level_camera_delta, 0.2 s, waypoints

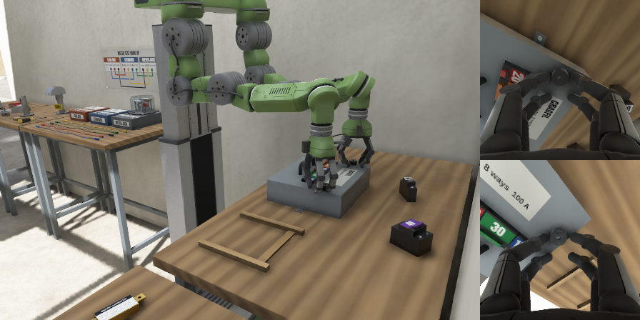R 212 395 918, 0 100 0, 22 0 -98, 32, tips 18 -24 147, 18 23 147, -18 21 146, -18 -21 146. L 369 395 1104, 0 100 0, 99 0 -16, 32, tips 19 24 147, 18 -24 147, -18 -21 146, -18 21 146. Base. Camera 485, -1 32 95, 100 4 0

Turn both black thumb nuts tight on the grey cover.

R504500492500445500499t500500500i500500500m500502501r500498501 L509500501500445499499t500500500i500500499m500498501r500502501 B500500500
